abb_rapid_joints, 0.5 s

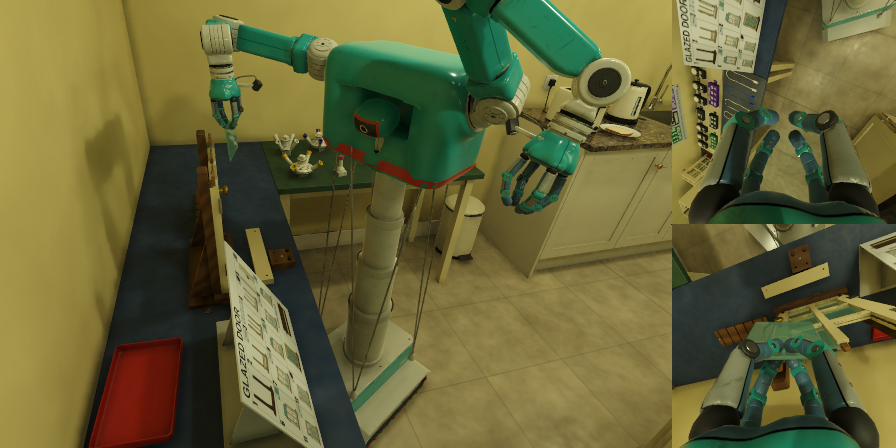R joints 68 82 -54 123 104 -96 60, 353 -319 1196, -7 2 -100, 100 -4 -7, 5, tips 0 -10 123, 10 0 123, 0 9 124, -9 0 123. L joints 141 16 117 135 -112 -73 -75, 274 442 1261, 30 -15 -94, -81 -56 -17, 19, tips 0 16 123, 17 0 123, 0 -16 123, -17 0 123. Torso joints 612. Base. Camera 940 606 1585, -63 -55 -55, -69 72 7
T_ROB_R: MoveAbsJ [68.0,81.6,-53.5,123.2,104.5,-95.6,60.4], vmax, fine, tool0;
T_ROB_R: g_MoveTo 5.2;
T_ROB_R: Set_thumb [0.0,-9.6,123.1];
T_ROB_R: Set_index [9.6,0.0,123.1];
T_ROB_R: Set_middle [0.0,8.9,123.5];
T_ROB_R: Set_ring [-9.3,0.0,122.8];
T_ROB_L: MoveAbsJ [141.1,15.6,117.2,134.5,-112.1,-72.6,-75.3], vmax, fine, tool0;
T_ROB_L: g_MoveTo 19.4;
T_ROB_L: Set_thumb [0.0,16.4,122.9];
T_ROB_L: Set_index [16.8,0.0,123.1];
T_ROB_L: Set_middle [0.0,-16.4,122.9];
T_ROB_L: Set_ring [-16.8,0.0,123.0];
Set_torso [612.3];
Set_base [0.0,0.0,0.0];

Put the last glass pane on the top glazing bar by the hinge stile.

T_ROB_R: MoveAbsJ [83.4,62.4,-58.8,105.7,101.9,-102.1,48.2], vmax, fine, tool0;
T_ROB_R: g_MoveTo 0.0;
T_ROB_R: Set_thumb [0.0,-3.7,119.7];
T_ROB_R: Set_index [1.2,0.0,119.0];
T_ROB_R: Set_middle [0.0,-1.0,118.0];
T_ROB_R: Set_ring [-2.3,0.0,119.2];
T_ROB_L: MoveAbsJ [141.1,15.6,117.2,134.5,-112.2,-72.6,-75.4], vmax, fine, tool0;
T_ROB_L: g_MoveTo 19.3;
T_ROB_L: Set_thumb [0.0,16.1,122.8];
T_ROB_L: Set_index [17.6,0.0,123.1];
T_ROB_L: Set_middle [0.0,-17.1,123.4];
T_ROB_L: Set_ring [-17.0,0.0,123.0];
